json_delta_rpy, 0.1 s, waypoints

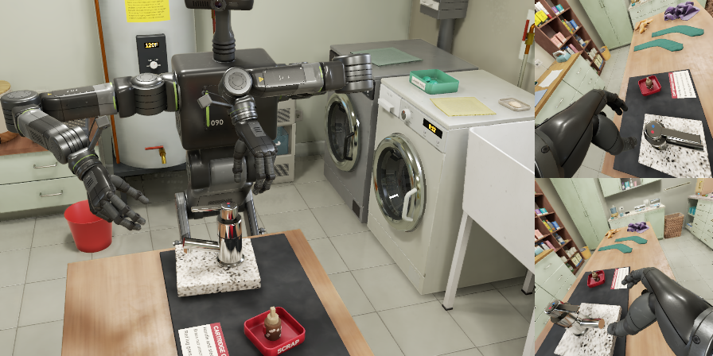R 478 -291 206, 16 75 -64, 98 -21 0, 80, tips 15 -1 124, 24 94 126, 7 94 125, -10 40 66, -22 39 60. L 476 -48 241, 8 -19 -98, -87 -49 3, 53, tips 15 -14 125, 23 -81 126, 6 -81 126, -10 -40 65, -21 -39 59. Base. Camera 1573 -306 850, -85 24 -47, 27 96 0

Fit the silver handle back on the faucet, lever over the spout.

{"right": {"position": {"x": 0.4, "y": -1.3, "z": -0.8}, "rotation": {"roll": 0.0, "pitch": 0.0, "yaw": -0.3}, "thumb": {"thumb_x": 0.1, "thumb_y": 0.0, "thumb_z": 0.0}, "index": {"index_x": 0.0, "index_y": 0.2, "index_z": 0.0}, "middle": {"middle_x": 0.0, "middle_y": 0.2, "middle_z": 0.0}, "ring": {"ring_x": 0.0, "ring_y": 0.0, "ring_z": 0.1}, "little": {"little_x": 0.2, "little_y": 0.0, "little_z": 0.0}}, "left": {"position": {"x": -3.6, "y": 31.0, "z": -1.5}, "rotation": {"roll": -7.4, "pitch": -3.0, "yaw": -3.3}, "grip": 0.82, "thumb": {"thumb_x": 0.0, "thumb_y": 14.0, "thumb_z": 0.0}, "index": {"index_x": 0.0, "index_y": -13.0, "index_z": 0.0}, "middle": {"middle_x": 0.0, "middle_y": -13.0, "middle_z": 0.0}, "ring": {"ring_x": 0.0, "ring_y": 0.0, "ring_z": 0.2}, "little": {"little_x": 0.2, "little_y": -0.1, "little_z": 0.3}}, "base": {"forward": -0.1, "left": -0.5, "turn_left": 0.0}}
